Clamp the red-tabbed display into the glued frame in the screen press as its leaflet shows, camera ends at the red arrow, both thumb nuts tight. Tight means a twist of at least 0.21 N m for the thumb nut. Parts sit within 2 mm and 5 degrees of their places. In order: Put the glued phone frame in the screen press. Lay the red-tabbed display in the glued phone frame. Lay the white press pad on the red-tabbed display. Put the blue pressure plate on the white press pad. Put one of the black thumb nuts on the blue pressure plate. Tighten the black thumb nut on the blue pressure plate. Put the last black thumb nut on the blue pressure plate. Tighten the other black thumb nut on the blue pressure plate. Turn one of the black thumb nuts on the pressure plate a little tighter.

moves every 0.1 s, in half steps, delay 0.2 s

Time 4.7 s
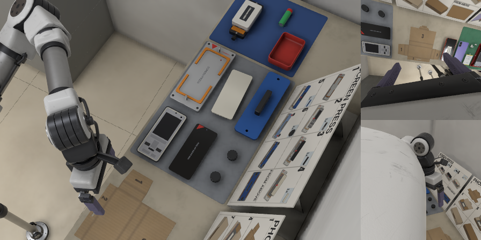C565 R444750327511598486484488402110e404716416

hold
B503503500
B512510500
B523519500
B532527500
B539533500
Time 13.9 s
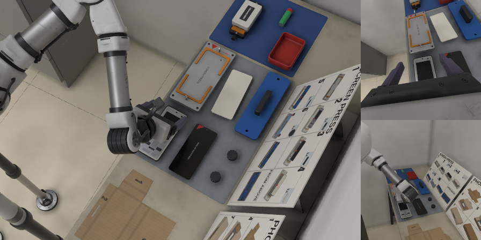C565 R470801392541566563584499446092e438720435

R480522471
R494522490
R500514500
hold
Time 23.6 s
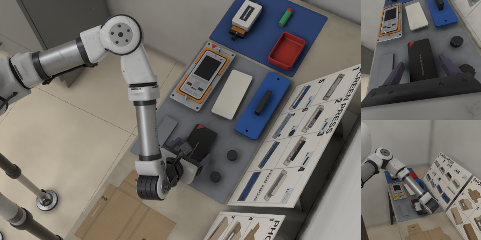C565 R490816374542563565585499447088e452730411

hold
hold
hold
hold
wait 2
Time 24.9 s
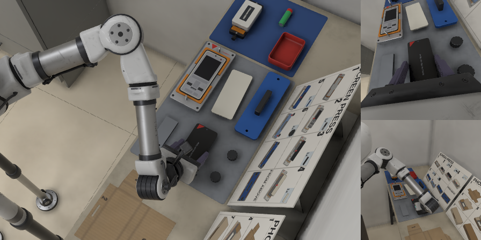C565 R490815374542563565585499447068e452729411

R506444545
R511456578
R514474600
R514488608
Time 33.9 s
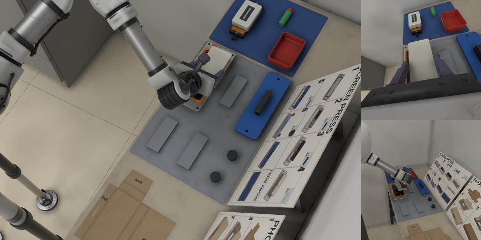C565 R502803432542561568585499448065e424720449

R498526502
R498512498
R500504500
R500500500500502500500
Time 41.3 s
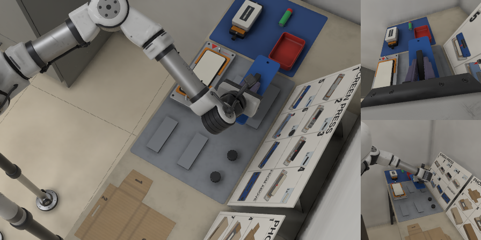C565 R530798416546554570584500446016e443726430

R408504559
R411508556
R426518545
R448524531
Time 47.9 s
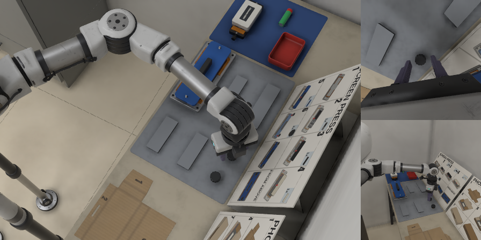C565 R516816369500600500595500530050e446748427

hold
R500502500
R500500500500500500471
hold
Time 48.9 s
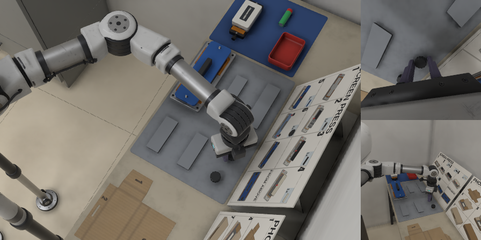C565 R516818368500600500595500530028e447748426

hold
R500500500500500500490
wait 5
R500490500
R500476500500498500500
R500454500500496500500
R499436506500494500500
R496430534500488500500
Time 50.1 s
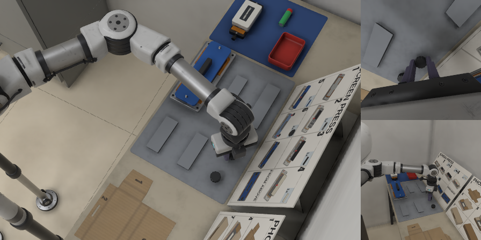C565 R516815369500600500595500531027e446747427

R495436565500482502500
R494456591500478502500
R492478605500478500500
R493492611500478500500e456502556
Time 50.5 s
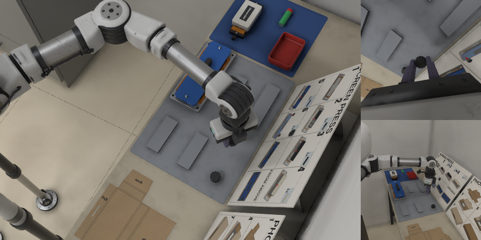C565 R516802376500600500592500539027e444740431

R493498611502478500500
R493502611502478500500
R491500611500478500500
R491500609500478500500
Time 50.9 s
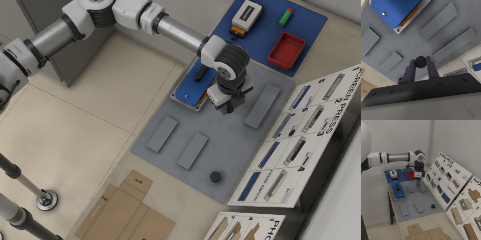C565 R514799399500600500584500554027e435739443

R493500609500478500500
R493500611502478500500
R493500611502480500500
R493502609500478500500
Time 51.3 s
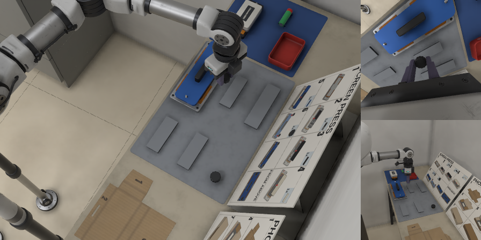C565 R513799422500600500574500567027e426739451

R492508605500478500500
R494520587500480500500
R496528563502482500500
R497530532502486500500
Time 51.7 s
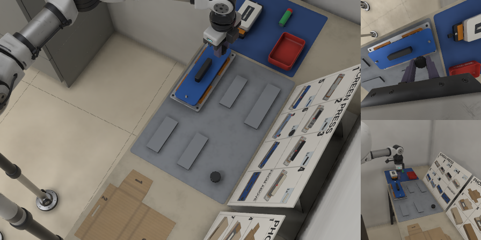C565 R511800448500600500561500579027e421740456

R500526510500492500500
R500514500
R500504498
hold
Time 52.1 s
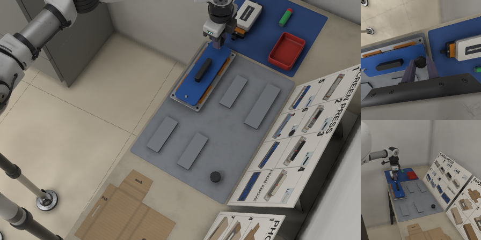C565 R511806455499600500554500584027e420742456

hold
R500502500
R500506500
R500512500
R500514500
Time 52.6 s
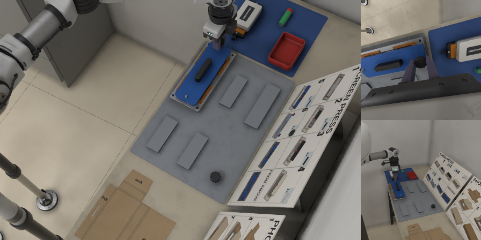C565 R511807454500600500554500584027e420743456

R500512500
R500508500
R500504500
hold
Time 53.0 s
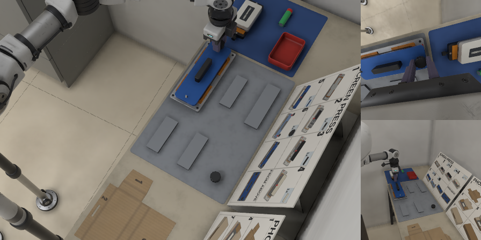C565 R511809454500600500554500584027e420744456

hold
R500504500500528498500
R500504500500562498500
R500504500500588500500
R500504500500604500500
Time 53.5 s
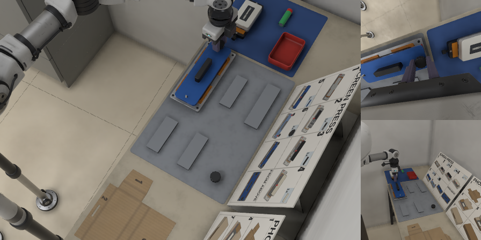C565 R511809454500600500566500576027e420744456

R500504500500612498500
R500504500500614498500
R500504500500614500500
R500504500500614498500
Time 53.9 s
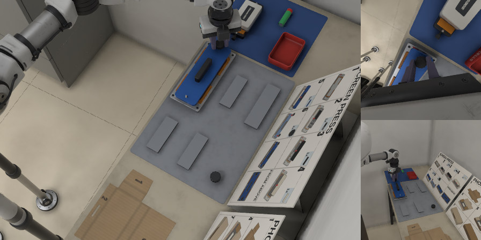C565 R511809454500600500600500499027e420744456

R502504500500614498500
R502504500500614500500
R502504500500612500500
R500504500500612500500
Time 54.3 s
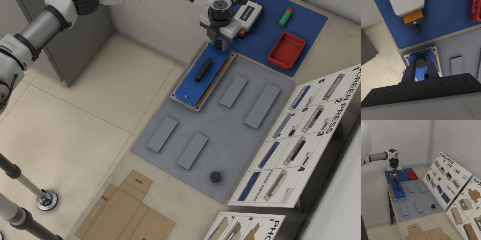C565 R511809454500600500566500425027e420744456

R500504500500614500500
R500504500500614500500
R502504500500614500500
R502504500500614500500
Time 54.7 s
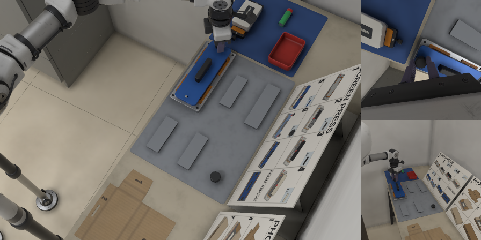C565 R511809454500600501500501400027e420744456

R502504500500614500500
R500504500500614500500
R500504500500614500500
R500504500500614500500
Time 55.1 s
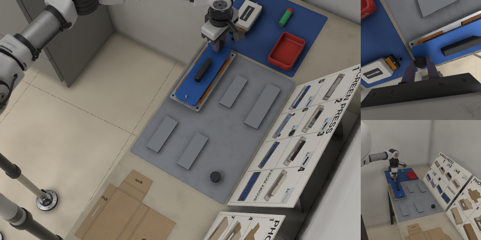C565 R511809455500600501426500433027e420744456

R500504500500614500500
R500504500500614500500
R500504500500612500500
R500504500500608500500
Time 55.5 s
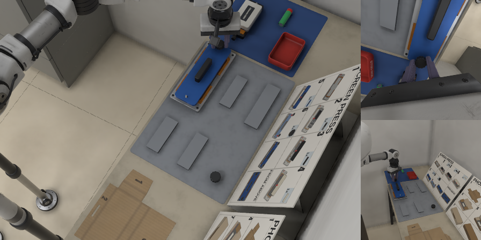C565 R511809455500600500401500510027e420744456

R500504500500584500500
R500504500500556500500
R500504500500540500500
R500504500500538500500
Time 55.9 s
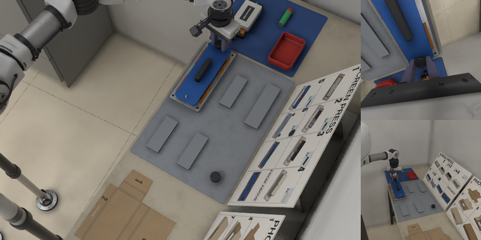C565 R511809455500600500429500571027e420744456

R500504500500538500500
R500504500500540500500
R500504500500552500500
R500504500500560500514
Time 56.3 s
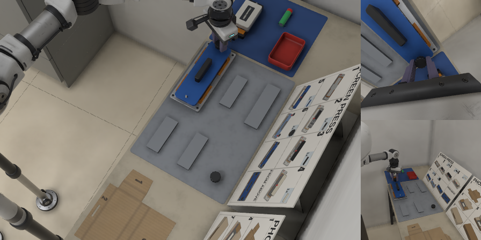C565 R511809454500600500451500587027e420744456

R500504500500542500509
hold
hold
hold
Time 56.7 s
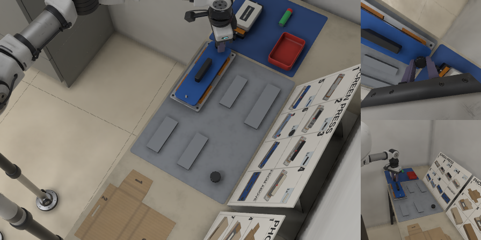C565 R511809454500600500482500598035e420744456

hold
hold
hold
R500500500500462500500
R500500500500422500500e500508500
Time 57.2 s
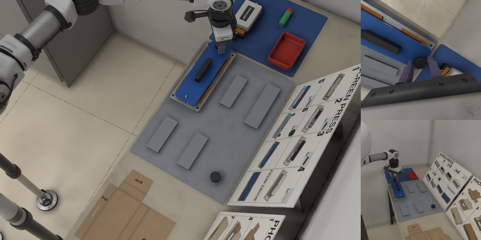C565 R511810454500600500482500598036e420744456

R500500500500400500500
R500500500500392500500
R500498500500388500500
R500500500500388500500
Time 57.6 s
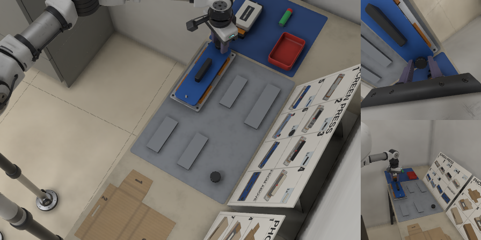C565 R511810454500600500432500573036e420745456

R500500500500388500500
R500500500500388500500
R500500500498388500500
R500500500498388500500
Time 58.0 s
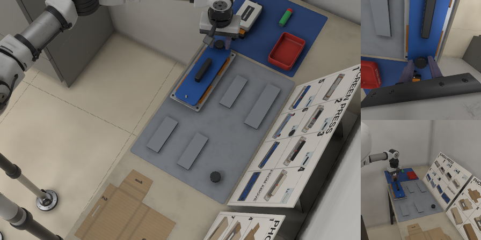C565 R511810455500600501400500509036e420745456

R500500500500388500500
R500500500500388500500
R500500500500388500500
R500502500500388500500e500508500
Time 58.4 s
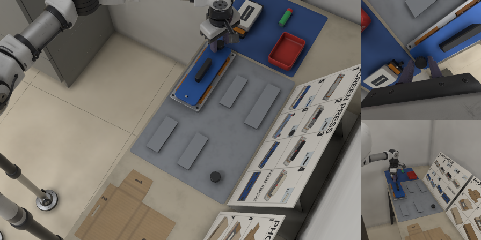C565 R511809454500600500434500425036e420744456

R500502500500388500500
R500500500500388500500
R500498500500388500500
R500500500500388500500
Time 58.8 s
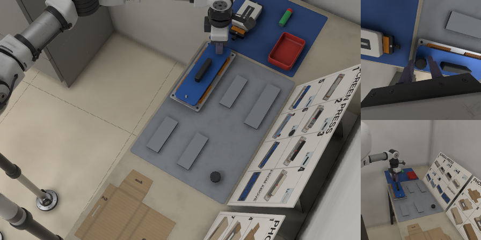C565 R511810455500600500511500401036e420745456

R500500500500388500500
R500500500500388500500
R500500500500388500500
R500500500500388500500
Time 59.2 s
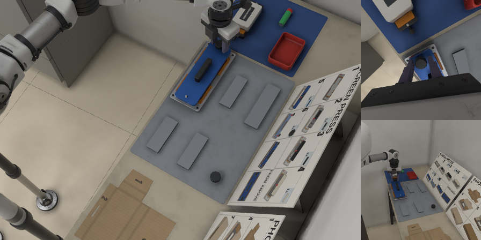C565 R511810455500600500575500434036e420745456

R500500500500388500500
R500500500500388500500
R500500500500388500500
R500500500500388500500
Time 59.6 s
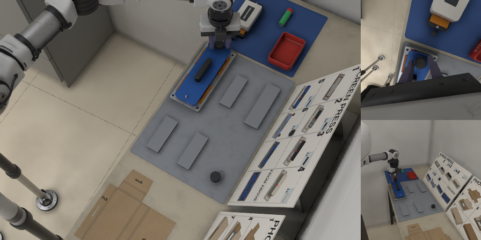C565 R511810454500600500598500521036e420744456

R500500500500394500500
R500500500498408500484
R500500500498446500500
R500500500500488500500e500510500
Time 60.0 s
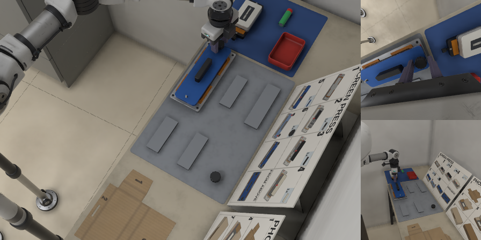C565 R511810454500600501553499585036e420744456

R500500500500538500500
R500502500500578500500
R500502500500600500500
R500502500500610500500
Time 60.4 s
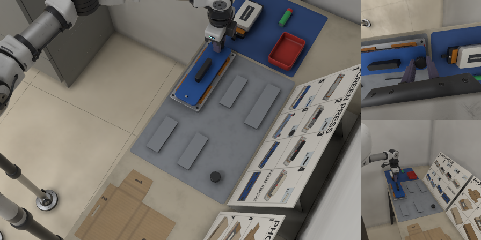C565 R511809454500600500550500587027e420745456

R500502500500612500490
R500502500500612500500
R500502500500612500500
R500502500500612500500
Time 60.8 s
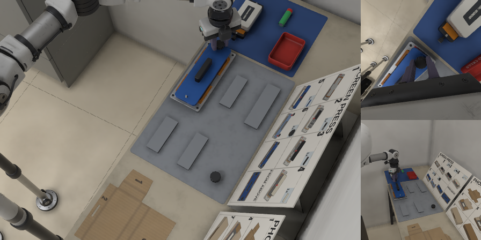C565 R511810454500600500599500516027e420745456

R500502500500612500500
R500502500500612500500
R500502500500612498500
R500502500500612498500
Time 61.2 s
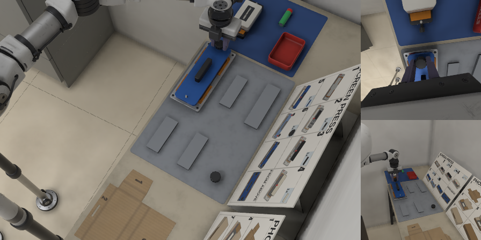C565 R511810454500600500584500446027e420745456

R500502500500612500500
R500502500500614500500
R500502500500614500500
R500502500500612500500
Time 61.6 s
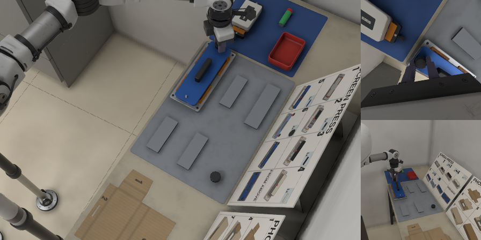C565 R511810454500600500517500401027e420745456

R500502500500612500500
R500502500500612500500
R500502500500612500500
R500502500500612500500
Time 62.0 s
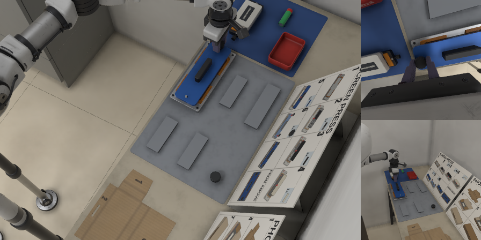C565 R511810454500600500430500428027e420745456

R500502500500612500500
R500502500500612500500
R500502500500612500500
R500502500500612500500
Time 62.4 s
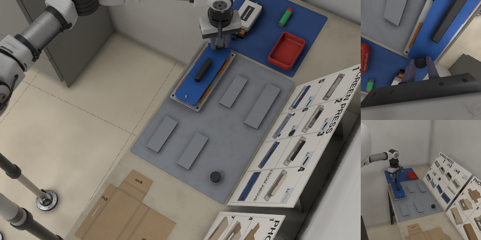C565 R511810454500600500400500503027e420745456

R500502500500612500500
R500502500500612500500
R500502500500606500500
R500502500500594500514
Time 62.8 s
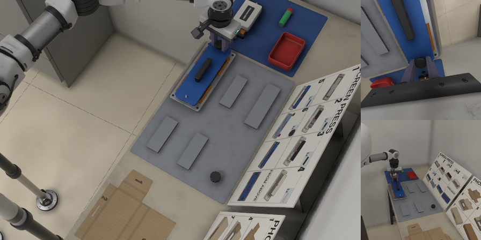C565 R511810454500600500435500576027e420745456

R500502500500558500509
hold
hold
hold
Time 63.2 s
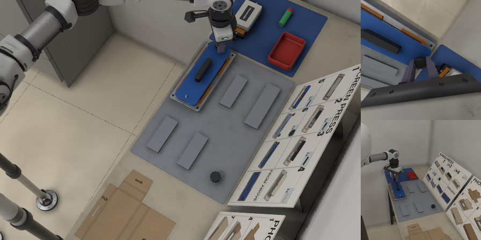C565 R511810454500600500485500599034e420745456

hold
hold
hold
R502500500500460500500
R500500500500418500500
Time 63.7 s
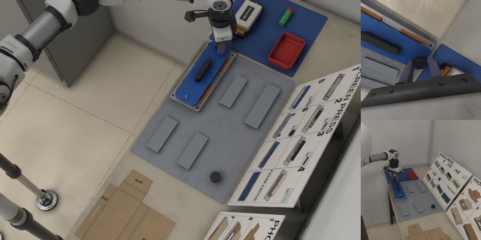C565 R511810454500600500484500599036e420745456

R500500500500398500500
R500498500500392500500
R500498500500388500500
R500500500500388500500
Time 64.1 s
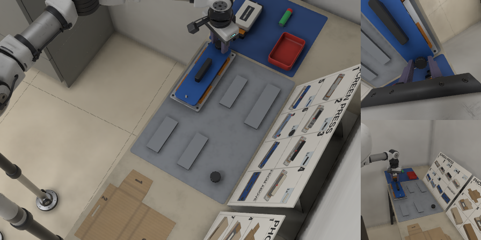C565 R511810455500600500432500574036e420745456

R500500500500388500500
R500500500500388500500
R500500500500388500500
R500500500500388500500
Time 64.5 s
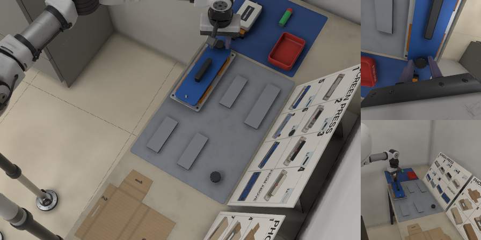C565 R511810455500600500400500499036e420744456

R500500500500388500500
R500500500500388500500
R500500500500388500500
R500500500500388498500
